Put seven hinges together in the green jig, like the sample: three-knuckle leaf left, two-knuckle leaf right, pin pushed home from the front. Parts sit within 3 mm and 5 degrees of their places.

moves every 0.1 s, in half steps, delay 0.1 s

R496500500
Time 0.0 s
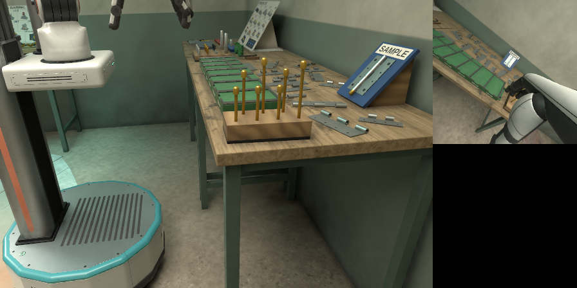C525 R462510443501600500599500516136t521485675i530648677m506649678r482650673l460647646e373411514

R496502500 B502498500
B508492500
B516484500
B524477500
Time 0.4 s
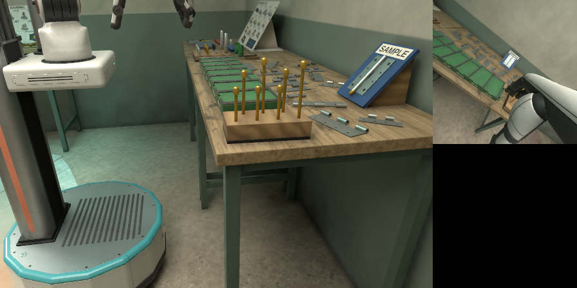C525 R464510442501600499599499516136t521484675i530648677m506649678r482650673l460647646e374411513

B530470499
B536464499
B541460500
B545456500
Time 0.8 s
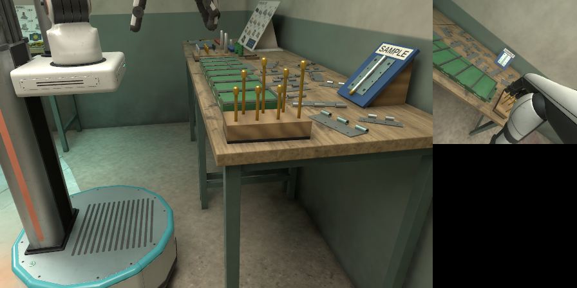C525 R479510430501600500599499515136t521484675i530648677m506649678r482650673l460647646e388411503

B546454500
B547453500
B546454500
B544456500
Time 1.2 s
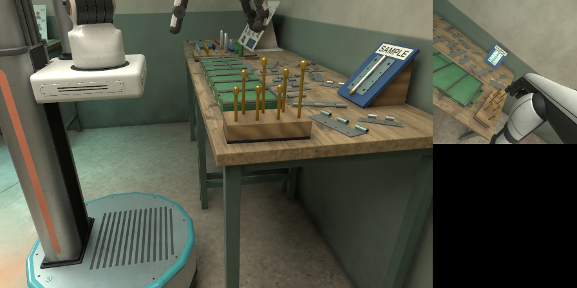C525 R503510413500600500599500515136t521484675i530648677m506649678r482650673l460647646e411411487

B542459500
B538464500
B533470502
B527474501
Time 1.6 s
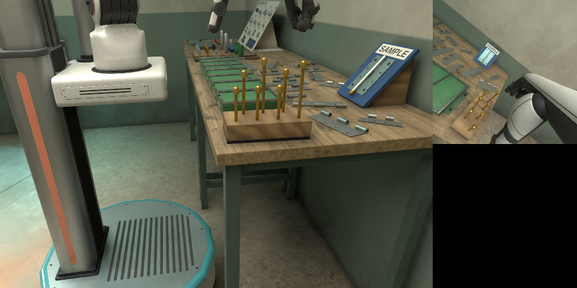C525 R522509402500600499599500516136t521484675i530649677m506649678r482650673l460647646e432411471

B518481499
B508491499
hold
R496500498
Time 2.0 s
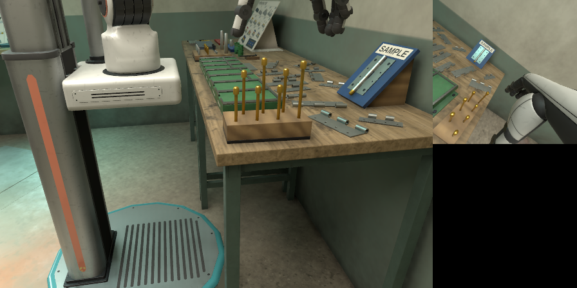C525 R530510395500600500599500515136t521484675i530648677m506649678r482650673l460647646e443411463

hold
hold
hold
hold
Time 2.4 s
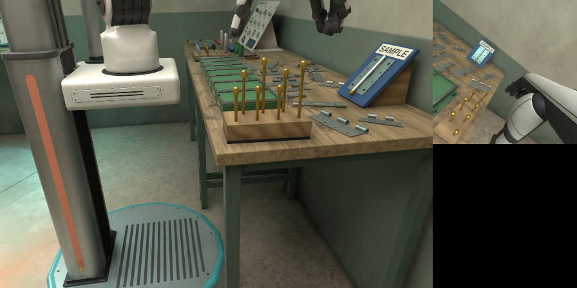C525 R530510394500600500599500515136t521484675i530648677m506649678r482650673l460647646e443411463

hold
R498512496e496510506
R498530496e496526506
R498544498e498540506
R498550498e498544506
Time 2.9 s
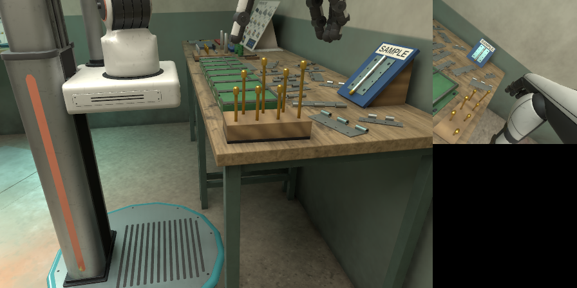C525 R530515394500600499599500515136t521484675i530648677m506649678r482650673l460647646e443416463

R498550498e498544506
R498540496e496542508
R498522496e494530508
hold
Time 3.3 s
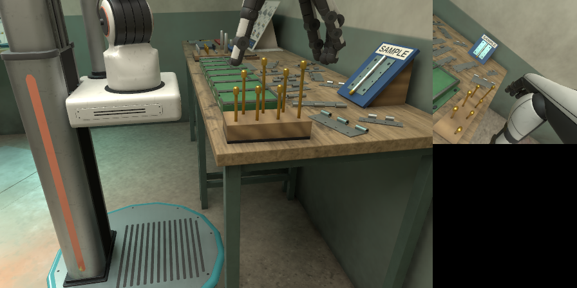C525 R529523394500600500599500515136t521484675i530648677m506649678r482650673l460647646e443423463

hold
hold
hold
hold
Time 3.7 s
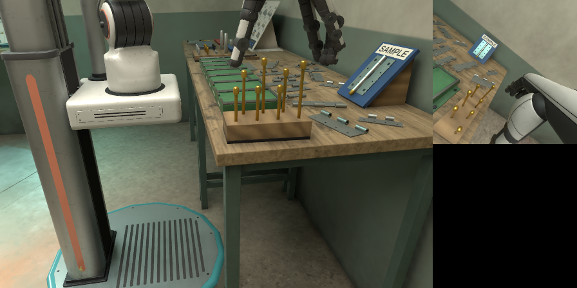C525 R529523394500600499599500515136t521484675i530648677m506649678r482650673l460647646e443425463

Rm500498500
Ri497500500m500479499r500489502l500498501
Ri494500500m500443482r500447494l502472509
Ri493500499m502424449r502412457l508428497
Ri495500499m503440434r504426428l510413459
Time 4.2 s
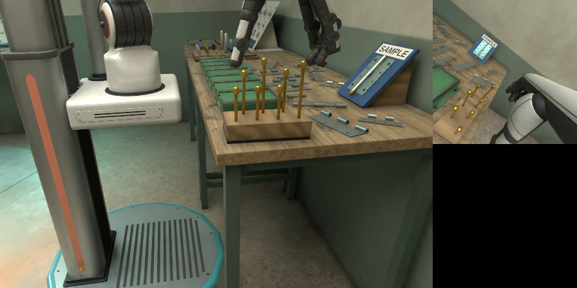C525 R529523394500600499599500515121t521484675i525648677m505605668r482612672l461628653e443425463

Rm503473450r502466437l506444434
Rr501494469l502482448
Rm500499493r501500493l500501476
Rr501500497l501500497
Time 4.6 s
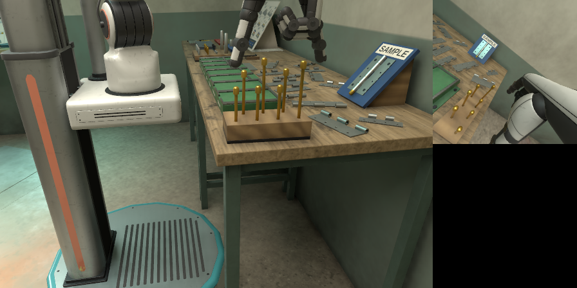C525 R529523394500600499599500515099t521484675i522648676m509562607r485556600l469555590e443425463

Rm500500499r500500497l501500497
Rr500500497
Rr500500497
Rr500500497l500501498
Rr500501498
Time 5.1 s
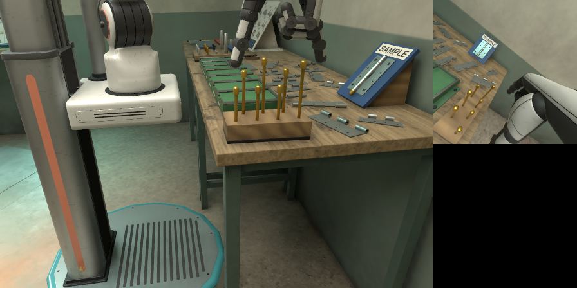C525 R529523394500600499599500515100t521484675i522648676m509562606r486556596l470555586e443425463

Rr500501498
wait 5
R506506502500498500500t500505501i500488502
R514510505500494500500t500510501i500482502
R522512507500492500500t500512501i500483501
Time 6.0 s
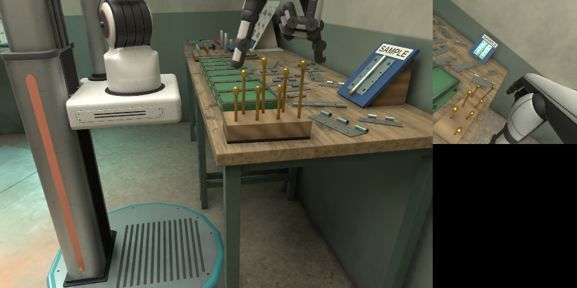C525 R531524395500600499599500516093t522487676i522641677m509562606r486557594l470556584e443425463

R527514509502490500500t500513500i500487500
R531516512502488500500t499512500i499487500
R537518514500486500500t499513500i499486500
R541520516500486498500t500513500i500487495
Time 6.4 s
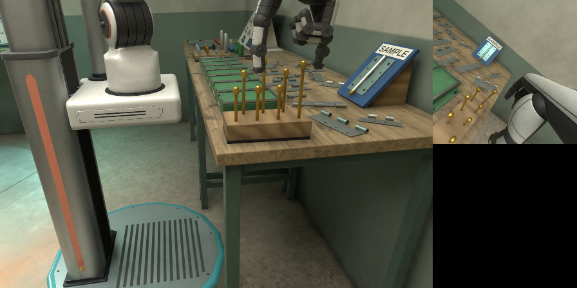C525 R537526398500600500597500525066t521504676i521621678m509562606r486557594l470556584e446425459

R543522516502484498500t500512500i500488487
R545522515502484498500t501510500i502488480
R547524517500484498500t500509495i502489485
R547524519500484498500t500510487i502490492
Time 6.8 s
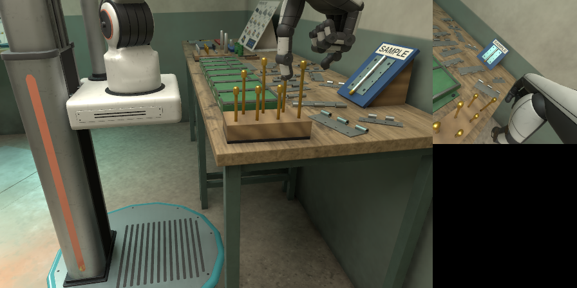C525 R549532402499600500593501538040t522520676i523601658m509562606r486557594l470556584e454427452

R547522517502484498500t501510482i501491498
R545522517502484498500t501505488
R545524517500484498500t501507490
R545524517500484498500t501511495
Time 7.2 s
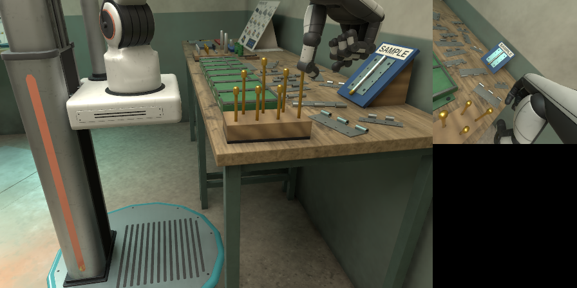C525 R558536406499600500588500548026t523530659i524593656m509562605r486557594l470556584e460429448

R547522517502484500500t502510496
R547522517502484500500t500498502i501497499m500500499
R545524517500484498500t500502498i501492497m500500496r500500497l500500497
R545524517500484498500t500503499i500500501m500500501r499500500l501500500
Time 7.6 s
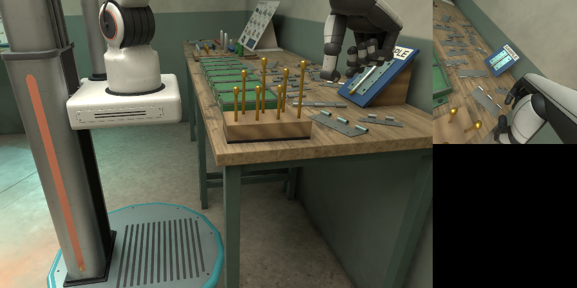C525 R570541411498600500580501560018t523536656i525589655m509562604r486557593l470556584e472435443

R547524517502484498500t501506497i500498499m500500501r500500499l501500500
R547526517502482498500t500502500i499504501m500500503r500500502l500500502
R545524517502484498500t500500501
R545524517500484498500
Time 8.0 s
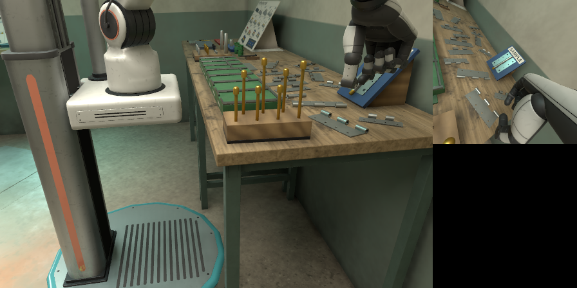C525 R581546416498600501572500570013t524542654i525591656m509562606r486557594l470556584e482441439

R545524517500484498500i500501501
R545526517502484498500
R545526517502484500500
R545528517500484500500
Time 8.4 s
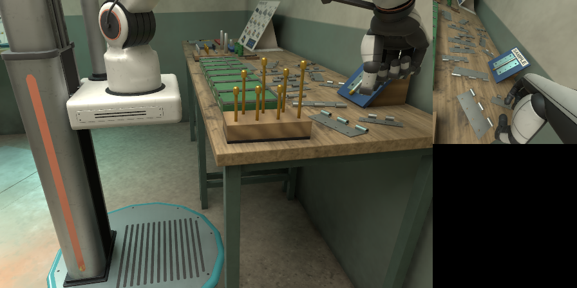C525 R591551420498600501562500578014t524541655i525592657m509562606r486557594l469556585e492449437

R545526517500486498500
R543526516502486498500
R539526516502486498500
R535528514500488498500
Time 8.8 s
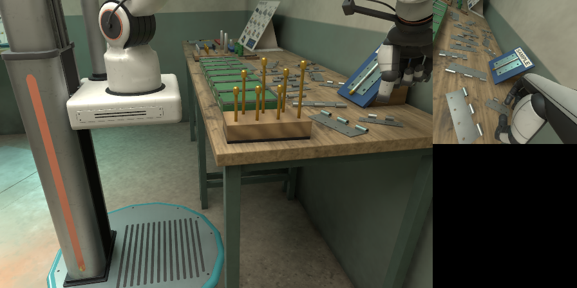C525 R599556423498600501554500584015t524541655i525592657m509562606r486557594l469556585e499456436

R531526510500490498500
R525522509500490500500
R518520505500492500500
R512518503
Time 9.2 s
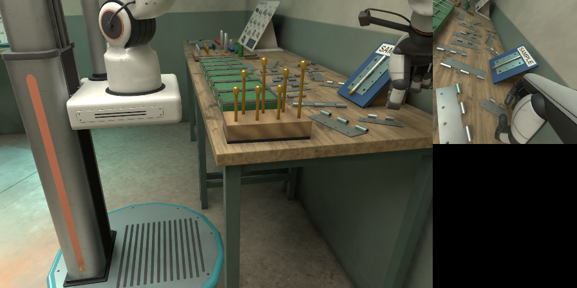C525 R606561426497600501547501588015t524541655i525592657m509562606r486557594l469556585e506465435

R506516502502498498500
R502508500
hold
R498502498
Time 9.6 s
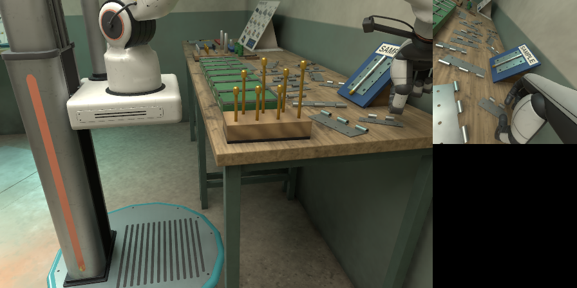C525 R608563427498600501546500589015t524541655i525592657m509562606r486557594l469556585e508468435

hold
hold
hold
R496502496
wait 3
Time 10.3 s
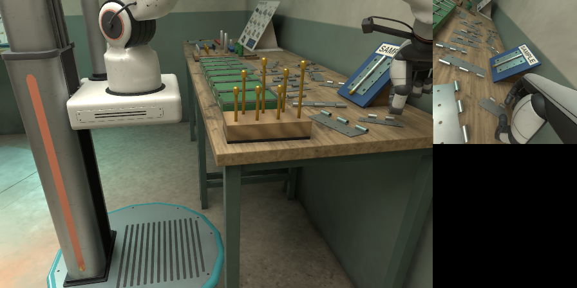C525 R608563427498600501546500589015t524541655i525592657m509562606r486557594l469556585e508468435

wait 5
R488510507
R481518515
R481526517498502500500
R485530513
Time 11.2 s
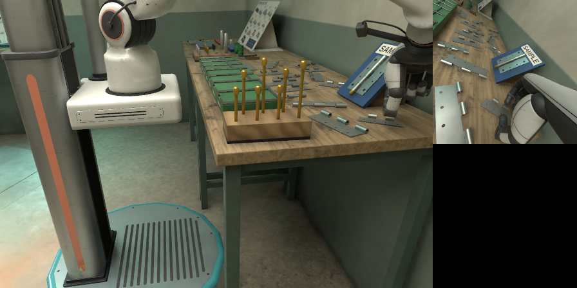C525 R605566429498600501546500589015t524541655i525592657m509562606r486557594l469556585e507466435

R488532507
R494528502
R498522500
R498518498
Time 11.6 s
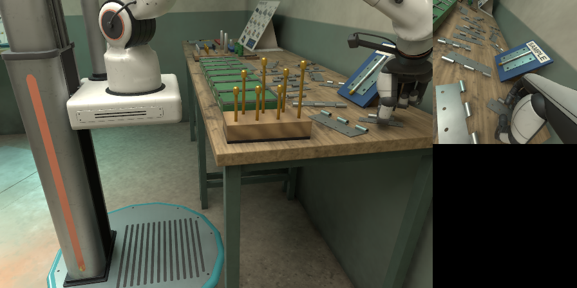C525 R604572431498600500547501588015t524541655i525592657m509562606r486557594l469556585e507466436

R498510496
hold
R496508496
Ri499501501
Rt501500500
R496506496
R498502496t501503500i500498501
Rt500505500i500496501
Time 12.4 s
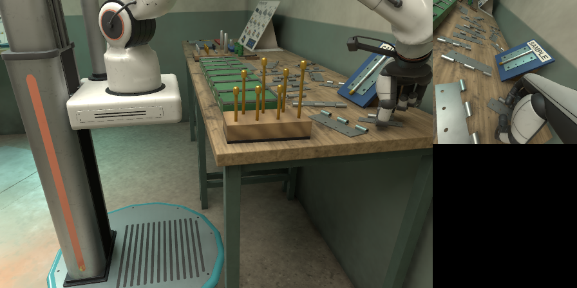C525 R604573431498600501547500588014t525541655i524592656m509562606r486557594l469556585e508466436

hold
Rt500498500i501495500
Rt500498500i500499500
Rt500502498i501496498m500500498r500500498l501500499
Rt500509497i501493497m500499495r500500496l501500496
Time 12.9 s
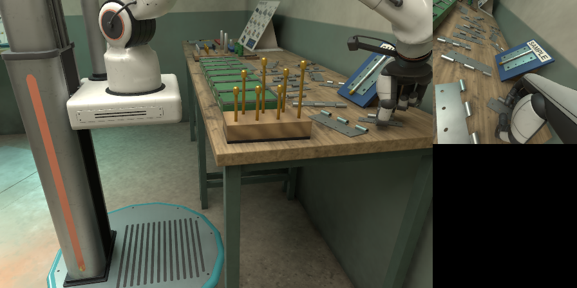C525 R604573431498600501547500588010t525543654i525587656m509562605r486557594l470556585e508466436

Rt501512496i502490496r500500496
Rm500500495r500500496l501501496
R498498498i502489495m500500495r500500496l501501496
R496494498r500500496
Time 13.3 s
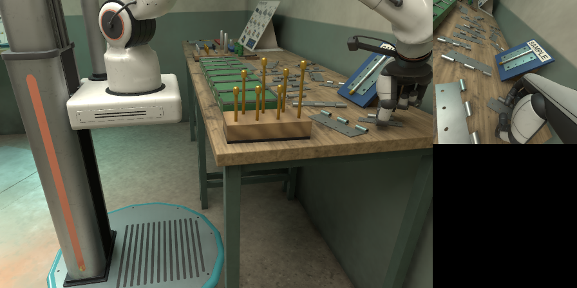C525 R604573430498600501547501588009t525544655i526588656m509561599r486557589l470556580e508466436

R498488498m500500496r500501496l500501497
R498480498m500500496r500501496l500501497
R496464500500498500500
R490450509500496500500m500501496r499501496l500501497
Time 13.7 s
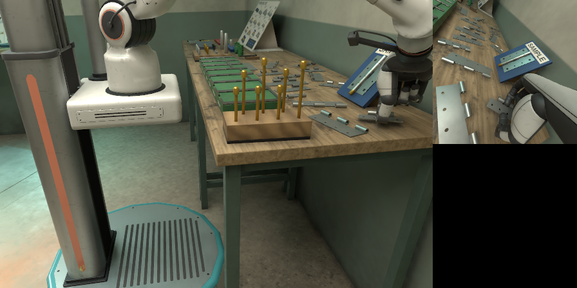C525 R603568431498600500546501589009t525544655i526587656m509561593r486558584l470558575e506464437

R476440527498490500500
R459444548496486500500
R444454565496484500500m500502498r500502498l500501499
R434470578496482502500
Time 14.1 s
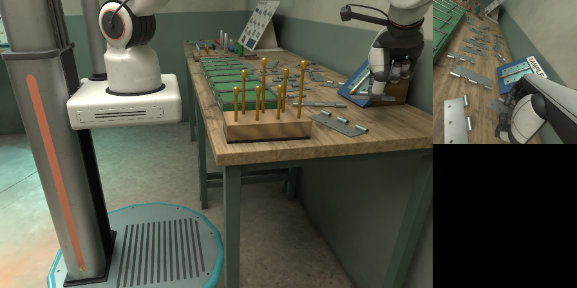C525 R598557438499600498540502592009t525544655i526587656m509562591r486558581l469559573e501456441

R431480582498484504500
R429486584498486504500r499502499
R427490584498488502500
R427492584498490502500
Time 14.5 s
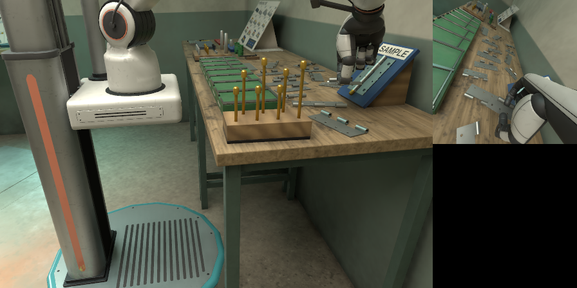C525 R583553456499600494529506595010t525544655i526587656m509564589r486561579l469560573e491443451

R427494584500490504500
R429496582500492504500
R430498580500492502500
R429496582500492502500
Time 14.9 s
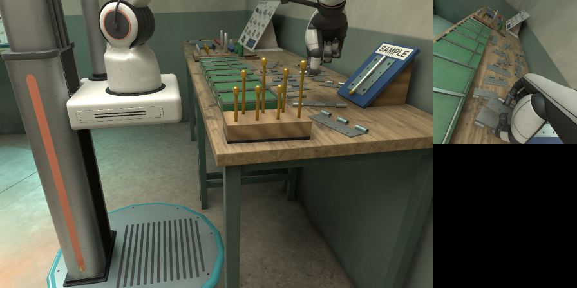C525 R568552475498600492523508597010t525544655i526587656m509564589r485561579l469560573e479434460

R429496582500492502500
R430498580500492502500
R429500582500492502500
R429500582500492500500
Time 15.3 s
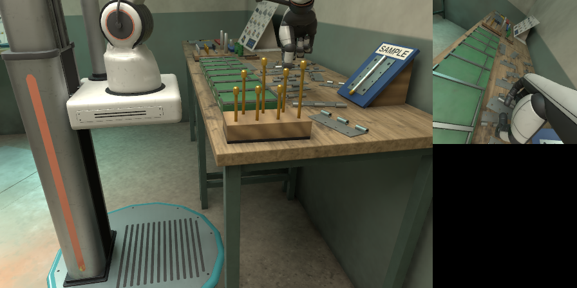C525 R553552493498600491517510598010t525544655i526587656m509564589r485561579l469560573e467429466

R429500582500492500500
R429498582502492502500
R429498582502492502500
R429500582500492502500
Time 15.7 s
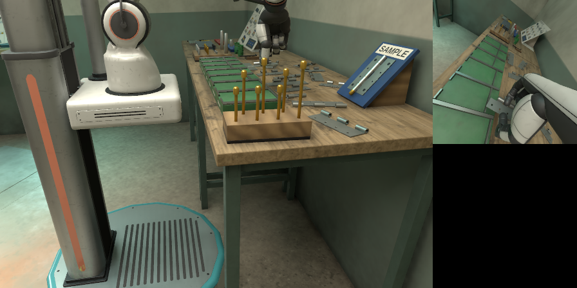C525 R538552511498599489511511599010t525544655i526587656m509564589r485561579l469560573e456426470

R430500580500492502500
R430498580500490500500
R430498580500488500500
R429498584500488502500
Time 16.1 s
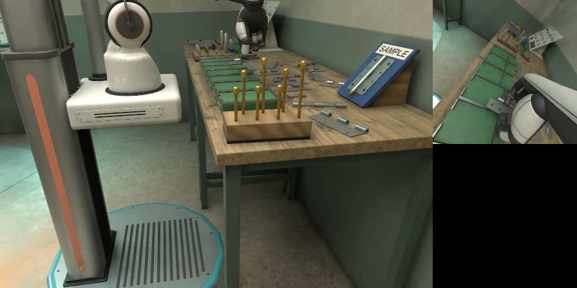C525 R521552532499599486503514599010t525544655i526587656m509564589r485561579l469560573e446425471

R429500584500486502500
R430502580500484502500
R438508570500484502500
R451518557500484502500
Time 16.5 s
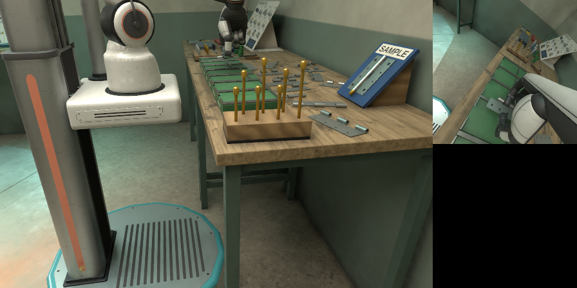C525 R508552547500599483493517598010t525544655i526587656m509564589r485561579l469560573e445425472

R470528534502490502500
R489532513502496500500
R496522500
hold
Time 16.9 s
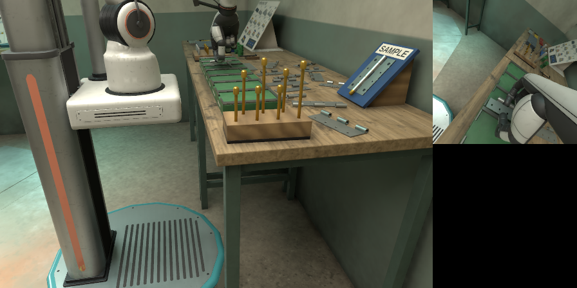C525 R503558554501598482486518597010t525544655i526587656m509564589r485561579l469560573e449425477

hold
hold
R498500498502500500500
hold
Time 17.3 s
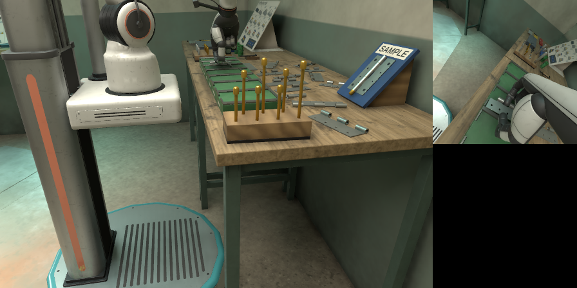C525 R503558554500599483487517598010t525544655i526587656m509564589r485561579l469560573e449426477

hold
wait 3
R500502498500500504500
R502506500500502506500
R502510500498502506500
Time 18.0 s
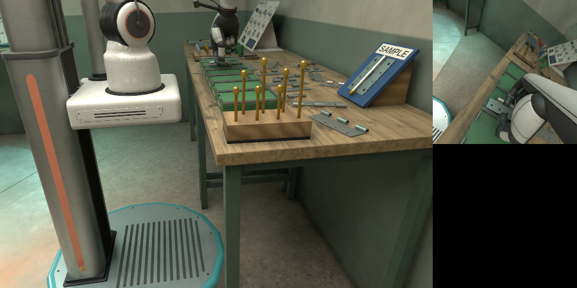C525 R503558554499599483487516598010t525544655i526587656m509564589r485561579l469560573e450426477

R500512500498502506500
R498512498
R498512496
R498508496
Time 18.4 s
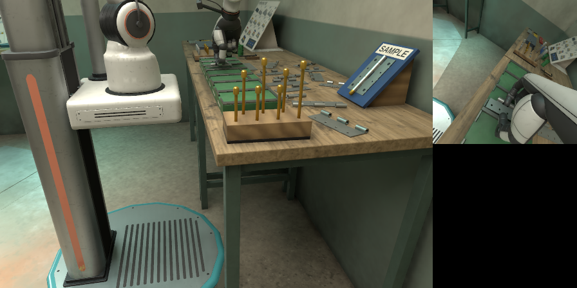C525 R503561555495598482487517598010t525544655i526587656m509564589r485561579l469560573e453426480

R498506498t501509496i501492497
R498504498t500503499i500497499
Rt500499500i500501500
Rt500498500
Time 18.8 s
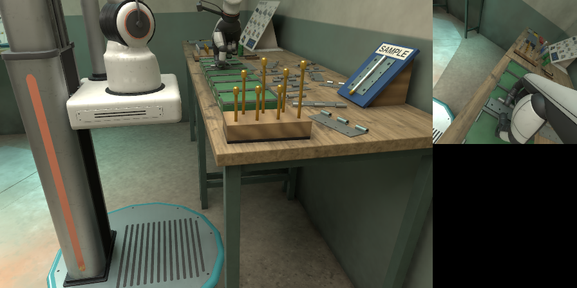C525 R503562555495598482487517598010t525544655i525587657m509564589r485561579l469560573e454427481

Rt500497500i500503500
Rt500496500i500504500m500499502r500499501l500499501
Ri499504500m500499508r500498506l501497504
Rt500499500m500499508r500498505l500498504
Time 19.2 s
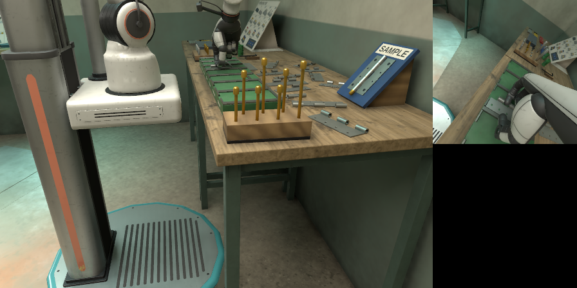C525 R503562555495598482487517598014t525541655i525590656m509564590r485561580l469560573e454427480

Rm500499507
Rr500500503l501500502
Ri500501500l501500502
R500496498r500500503l501500502
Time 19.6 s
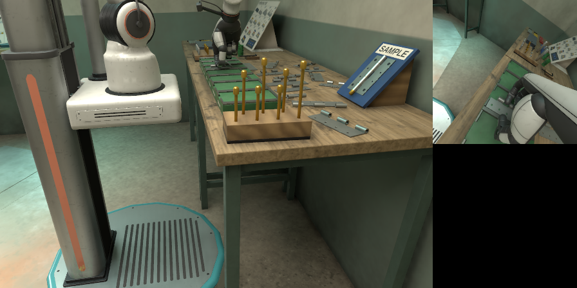C525 R503562555495598483487517598016t525540655i525592656m509562599r486559586l469557578e454427480

R500490498r500499502l501500502
R498482496m500500502r500499502l501500502
R498474496m500500503r500499502
R498468498m500500504r500500503l501499503
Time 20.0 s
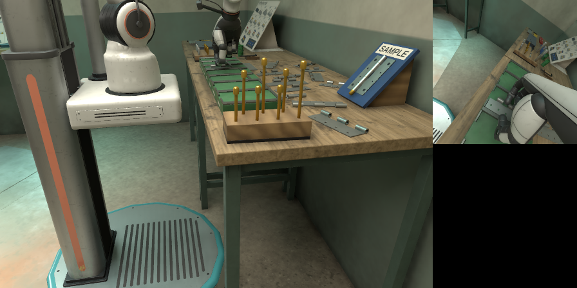C525 R503559554495598483487517598016t525540655i525593656m509562600r486558589l469557580e452426479

R500468498m500500504r500500503l501498504
R498474498r500500503
R498482496r500499502
R498490498m500500501
